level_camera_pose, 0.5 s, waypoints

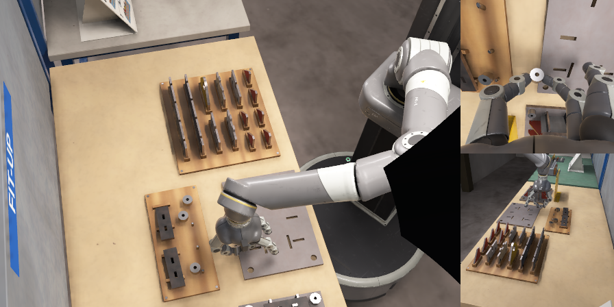R 59 1428 593, 1 100 -2, 97 -1 25, 19, tips 0 -23 175, 30 95 176, 0 19 177, -30 95 176. Base. Camera 1477, 2 85 53, 100 -3 0
R515857398501600498597499525019t500500500i500500500m500500500r500500500 B500500500

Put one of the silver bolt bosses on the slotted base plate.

R520855397500600500568500574005t500508497m500487495
